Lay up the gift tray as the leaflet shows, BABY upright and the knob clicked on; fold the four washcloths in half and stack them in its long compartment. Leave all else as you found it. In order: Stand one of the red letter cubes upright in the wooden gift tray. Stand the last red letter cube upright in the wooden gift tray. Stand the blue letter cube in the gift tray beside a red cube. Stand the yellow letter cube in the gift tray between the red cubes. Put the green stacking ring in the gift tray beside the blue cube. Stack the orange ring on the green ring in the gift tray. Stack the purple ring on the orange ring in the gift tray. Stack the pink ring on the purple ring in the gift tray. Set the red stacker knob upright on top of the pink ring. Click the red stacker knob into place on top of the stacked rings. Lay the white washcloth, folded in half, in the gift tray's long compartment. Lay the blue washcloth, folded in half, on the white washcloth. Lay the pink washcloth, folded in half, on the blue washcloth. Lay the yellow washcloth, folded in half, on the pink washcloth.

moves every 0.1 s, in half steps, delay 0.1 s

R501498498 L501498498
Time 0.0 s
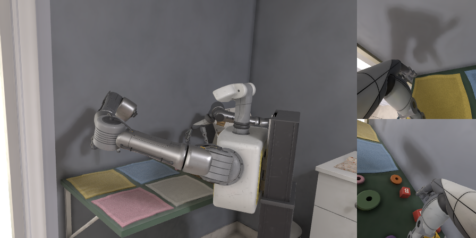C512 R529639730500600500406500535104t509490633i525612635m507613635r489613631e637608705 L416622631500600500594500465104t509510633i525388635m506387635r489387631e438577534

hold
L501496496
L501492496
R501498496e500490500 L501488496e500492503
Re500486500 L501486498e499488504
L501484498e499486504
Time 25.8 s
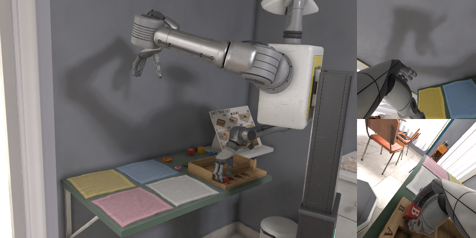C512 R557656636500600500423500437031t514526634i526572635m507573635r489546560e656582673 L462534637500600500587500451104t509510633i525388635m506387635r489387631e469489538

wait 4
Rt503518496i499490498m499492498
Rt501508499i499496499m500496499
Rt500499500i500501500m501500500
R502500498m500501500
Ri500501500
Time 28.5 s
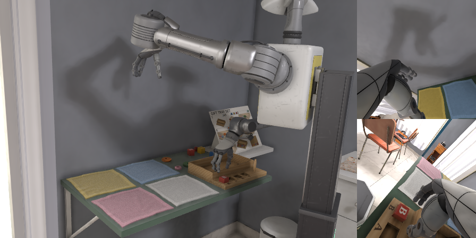C512 R555645641498600502422500438057t513514634i526587635m507588636r489543571e657577678 L462534638500600500587500451104t509510633i525388635m506387635r489387631e469489538

R473464580513510509500
R473474584513510509500
R475482586513510507500
R473486586513508507500
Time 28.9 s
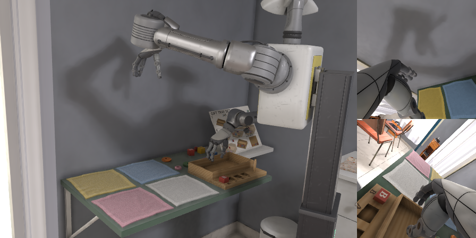C512 R549637660492599512417500444057t513514634i526587635m507588636r489543571e657570683 L462534638500600500587500451104t509510633i525388635m506387635r489387631e469489538

R473490588513508509500
R473492588513508509500
R473496588513510507500
R473496588512510505500e479502508
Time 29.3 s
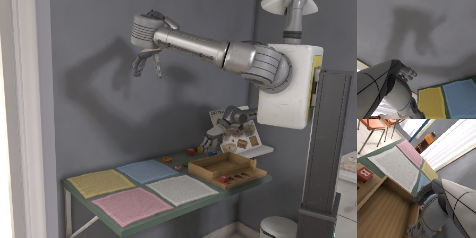C512 R543635679487597520414500449057t513514634i526587635m507588636r489543571e655566687 L462534638500600500587500451104t509510633i525388635m506387635r489387631e469489538

R475500586512510505500e477502508
R473502586511508507500e473502509
R473504586512508505500
R473506588512508505500
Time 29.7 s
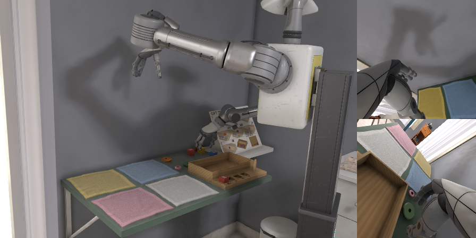C512 R537636697485595528411500454057t513514634i526587635m507588636r489543571e651565689 L462534638500600500587500451104t509510633i525388635m506387635r489387631e469489538

R475508588512508505500
R473512586512508505500
R473514586510508505500
R473518584510508503500
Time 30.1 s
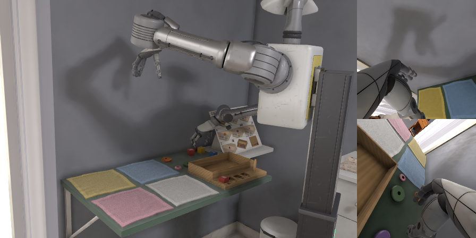C512 R531638716484592535409500459057t513514634i526587635m507588636r489543571e644565691 L462534638500600500587500451104t509510633i525388635m506387635r489387631e469489538

R475520584510506503500
R476526578508504503500
R479526570506504503500
R482528556506504501500
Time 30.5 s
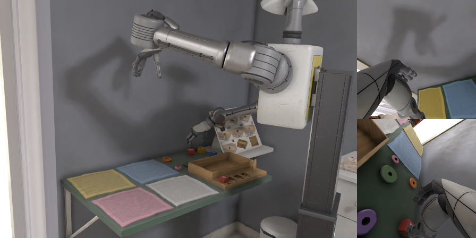C512 R526643734484590540407500463057t513514634i526587635m507588636r489543571e634565694 L462534638500600500587500451104t509510633i525388635m506387635r489387631e469489538

R487526545
R491520531
R494516519
R497506508
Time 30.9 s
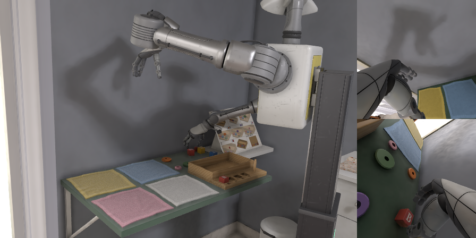C512 R523649743484589542407500464057t513514634i526587635m507588636r489543571e625566695 L462534638500600500587500451104t509510633i525388635m506387635r489387631e469489538

R500502500
R500496498
hold
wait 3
R501496494
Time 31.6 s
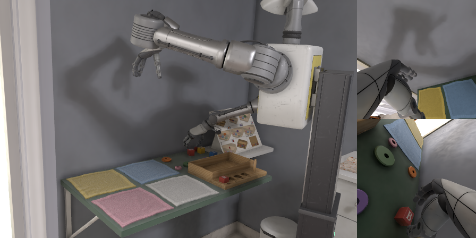C512 R523650744484589542407501464057t513514634i526587635m507588636r489543571e623566695 L462534638500600500587500451104t509510633i525388635m506387635r489387631e469489538

hold
hold
hold
R500500498
R500506502
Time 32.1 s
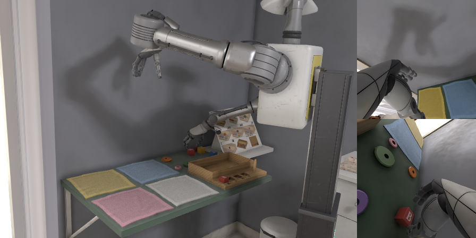C512 R523649744484589542407501464057t513514634i526587635m507588636r489543571e623566695 L462534638500600500587500451104t509510633i525388635m506387635r489387631e469489538

R500512504
R498516504500500502500
R497520506
R499522506
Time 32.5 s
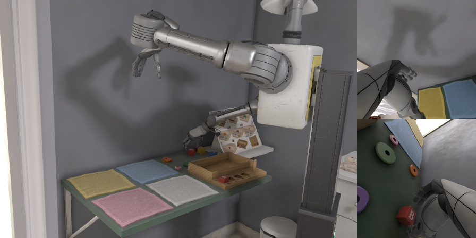C512 R522652745484589542407500464057t513514634i526587635m507588636r489543571e620567694 L462534638500600500587500451104t509510633i525388635m506387635r489387631e469489538

R500520504
R498516502
R500510502
R500508502
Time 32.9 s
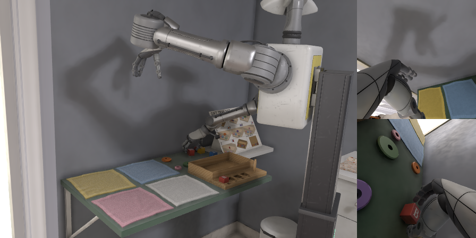C512 R522657747483589542407500464057t513514634i526587635m507588636r489543571e616568693 L462534638500600500587500451104t509510633i525388635m506387635r489387631e469489538

hold
hold
hold
hold
hold
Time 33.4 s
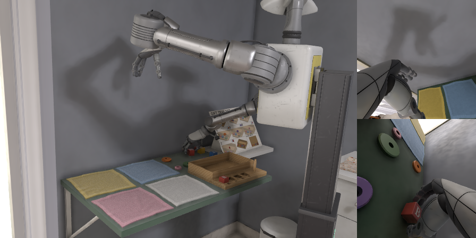C512 R521659748484589542407500464057t513514634i526587635m507588636r489543571e614569693 L462534638500600500587500451104t509510633i525388635m506387635r489387631e469489538

Rt501504500i500496500m500496500
Rt501505500i500495500m500495500
Rt501505500i500495500m500495500
Rt501504500i500495500m500494500
Rt501504500i500495500m500494500
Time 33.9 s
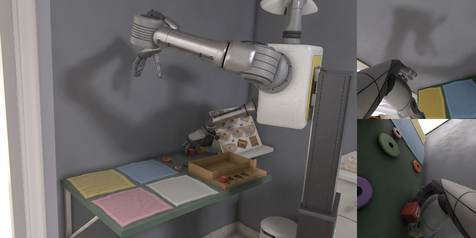C512 R521659748484589542407500464047t513519634i526582635m507583636r489543571e614569693 L462534638500600500587500451104t509510633i525388635m506387635r489387631e469489538

Ri500495500m500494500
Rt501503501i500495500m500494500
Rt500503501i500495500m500494500
Rt501504500i500495500m500494500
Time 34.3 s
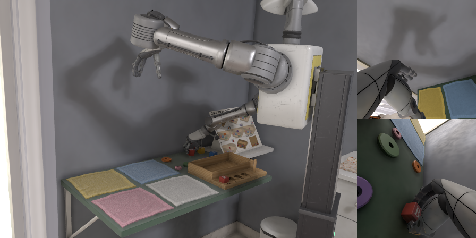C512 R521659748484589542407500464037t514522634i526576635m507575636r489543571e614569693 L462534638500600500587500451104t509510633i525388635m506387635r489387631e469489538

Rt501506500i500495500m500494500
Rt500503499i500499500m500498499
Rt501510498i499497499m500496498r500500499
Rt502518496i499493498m499493497r500500497
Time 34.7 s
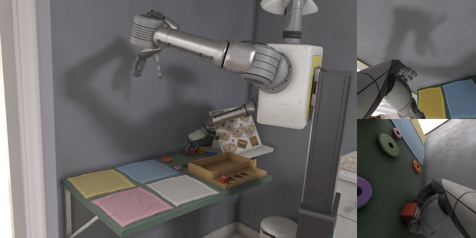C512 R521659748484589542407500464033t514523635i526573636m507572636r489543571e614569693 L462534638500600500587500451104t509510633i525388635m506387635r489387631e469489538

Rt502523494i498490497m499490496
Rt502521495r500500497
Rt502521495i499489497m500489496r500500497
Rt502521495r500500497
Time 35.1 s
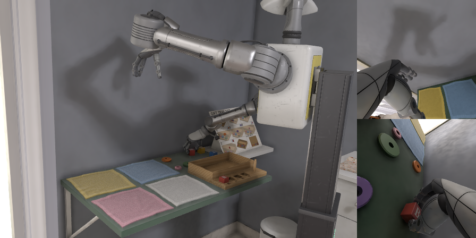C512 R521659748484589542407500464031t514525634i525573635m507572635r489543568e614569693 L462534638500600500587500451104t509510633i525388635m506387635r489387631e469489538

Rt501521494r500500497
Rt501521494r500501497
R503490494t501521494r500501497
R503476492t501521495r500501497
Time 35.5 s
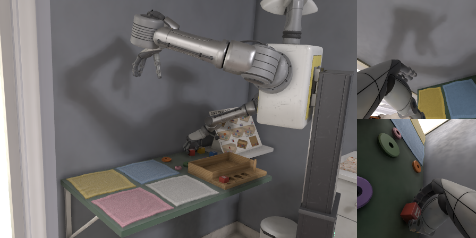C512 R521659748484589542407500464031t514525634i526572635m507572635r489544564e614569693 L462534638500600500587500451104t509510633i525388635m506387635r489387631e469489538

R505460486t501521495r500501498
R506448479500504500500t501521495
R512438467500506500500t501521495r500502499
R515430451500510500500t501521495
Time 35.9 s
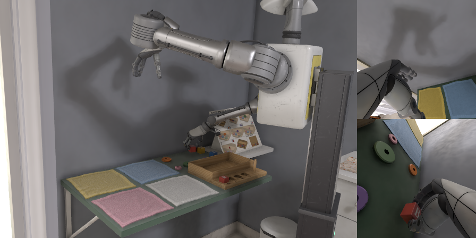C512 R522651745485589543406500466031t514525634i526572635m507572635r489545561e620566695 L462534638500600500587500451104t509510633i525388635m506387635r489387631e469489538

R523430436500514500500t501521495
R526438424500518500500t501521495
R531450417500522502500t501521494e561550454
R533462415500524502500t501521494
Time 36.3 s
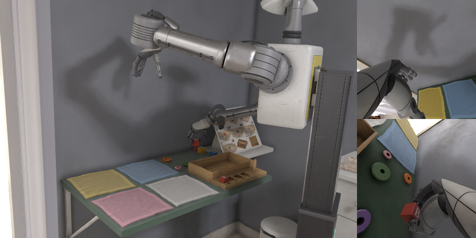C512 R527637733489589544403500476031t514525634i526572635m507572635r489547560e635568692 L462534638500600500587500451104t509510633i525388635m506387635r489387631e469489538

R539470414502526500500t501521495
R541476414502530500500t501521495
R544482412500532500500t501521495
R547486413500532500500t501521495
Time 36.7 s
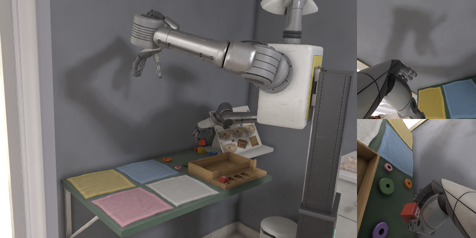C512 R535632716497589545400499495031t514525634i526572635m507572635r489547560e646579680 L462534638500600500587500451104t509510633i525388635m506387635r489387631e469489538

R549488415500532500500t501521495
R549492415500534500500t501521495
R549496415500534498500t501521494
R551498413500536498500t501521494
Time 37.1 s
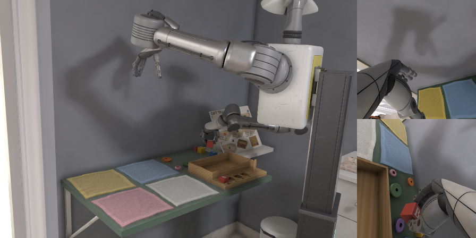C512 R545629699506589545402498518031t514525634i526572635m507572635r489547560e653590665 L462534638500600500587500451104t509510633i525388635m506387635r489387631e469489538

R553500415502536500500t501521494
R553502415502536500500t501521495
R553504415500534498500t501521495
R553504415500534498500t501521495
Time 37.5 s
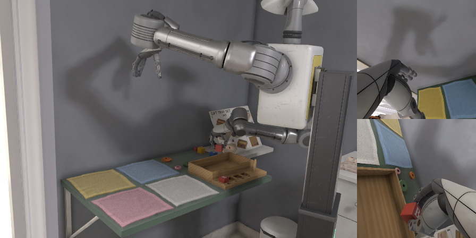C512 R557629682516589542409497541031t514525634i526572635m507572635r489547560e656600646 L462534638500600500587500451104t509510633i525388635m506387635r489387631e469489539

R553506415500534498500t501521495e506524404
R553510415502534498500t501521495e508518404
R555518419502532500500t501521495e514510405
R557528422502530500500t501521495e522502406
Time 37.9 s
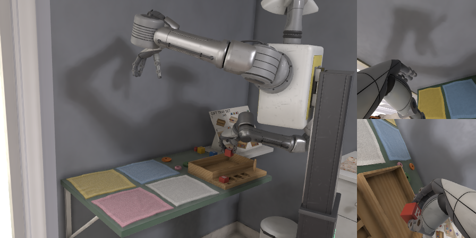C512 R568631665525589538421496562031t514525634i526572635m507572635r489547560e659604626 L462534638500600500587500451104t509510633i525388635m506387635r489387631e469489539

R549542435502526500500t501521495e522494422
R537560454502518500500t501521495
R521568472502510500500t501521495
R511564487500506498500t501521494
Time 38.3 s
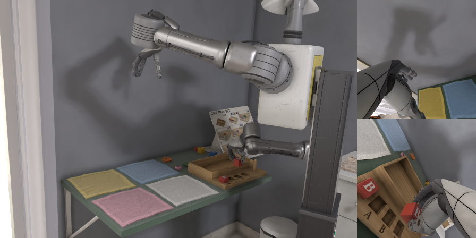C512 R577640654530589535432494573031t514525634i526572635m507572635r489547560e665603610 L462534637500600500587500451104t509510633i525388635m506387635r489387631e469489539

R505552494t501521494
R502536498t501521495
R502522498t501521495
Rt501521495
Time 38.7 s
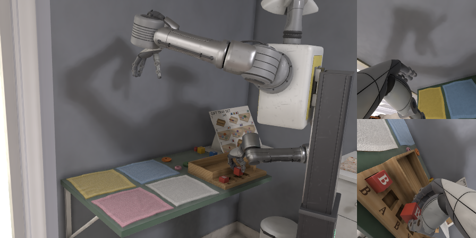C512 R577650653532589534433495574031t514525634i526572635m507572635r489547560e665603607 L462535638500600500587500451104t509510633i525388635m506387635r489387631e469489539

R502502498t501521495
Rt501521495
Rt501521495
Rt501521495
Rt501521495
R500498500t501521495
Rt501521495
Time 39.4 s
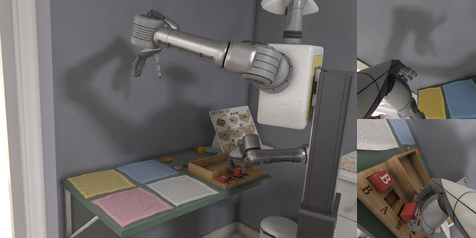C512 R578651653531589534433495574031t514525634i526572635m507572635r489547560e666603607 L462534637500600500587500451104t509510633i525388635m506387635r489387631e469489539

R500500500t501521495
Rt501521495
Rt501521495
R502498498500500502500t501521495
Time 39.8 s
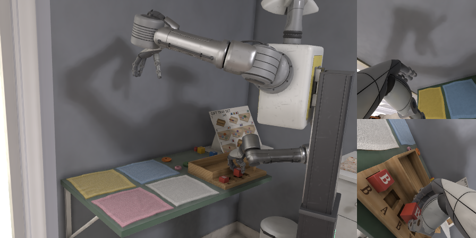C512 R577651653531589534433495574031t514525634i526572635m507572635r489547560e665603607 L462534637500600500587500451104t509510633i525388635m506387635r489387631e469489539

R502500498t501521495
R502502498500502502500t501521495
R500504498t501521495
R500504498498502502500t501521495
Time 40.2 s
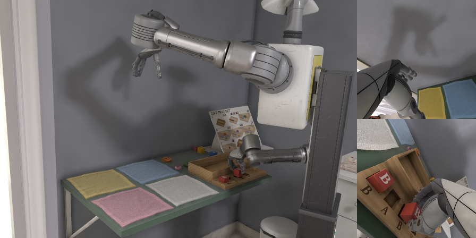C512 R578652653531589534434494575031t514525634i526572635m507572635r489547560e666603607 L462534637500600500587500451104t509510633i525388635m506387635r489387631e469489539

R500504498t501521495e499502510
R502504498t501521495e499502510
R502506500t501521495
R502506500t501521495
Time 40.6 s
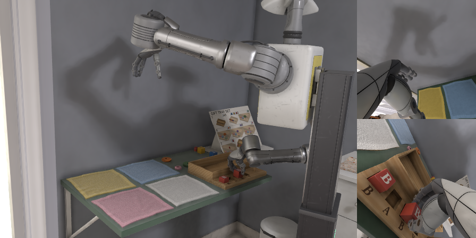C512 R577653653530590533434495575031t514525634i526572635m507572635r489547560e666603608 L462534637500600500587500451104t509510633i525388635m506387635r489387631e469489539

R500504498t501521495
R500504498t501521495
R500504498t501521495
R502506498t501521494
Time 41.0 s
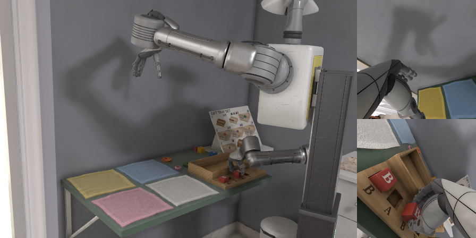C512 R577654653530590533434495575031t514525634i526572635m507572635r489547560e666603608 L462534637500600500587500451104t509510633i525388635m506387635r489387631e469489539

R502506498t501522494
R500498500500500500500t501522494
R502498500t501521495
Rt501521494
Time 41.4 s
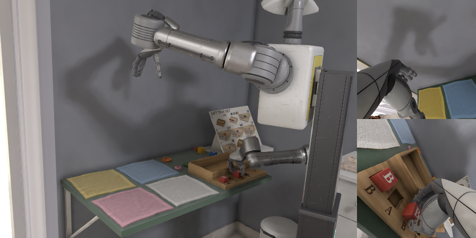C512 R577655653530589533434494575030t514525634i526572635m507571635r489547560e666603608 L462534637500600500587500451104t509510633i525388635m506387635r489387631e469489539

Rt501521494
Rt501521494
Rt501521495
Rt501520495i498491497
Rt500510498i499496499m499495498
R502498498t500500499i501500500m500500501
